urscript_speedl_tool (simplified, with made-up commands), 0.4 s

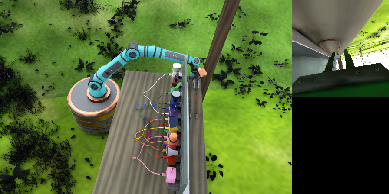R 465 1334 1216, 6 59 -81, 100 0 8, 24. Base. Camera 2198, 1 77 64, 100 -2 0

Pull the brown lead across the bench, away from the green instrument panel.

speedl(in_tool([0.038, -0.001, 0.031, 0.00, 0.00, 0.00]), a=5)
rq_move(200)
set_base([0.000, 0.000, 0.000])
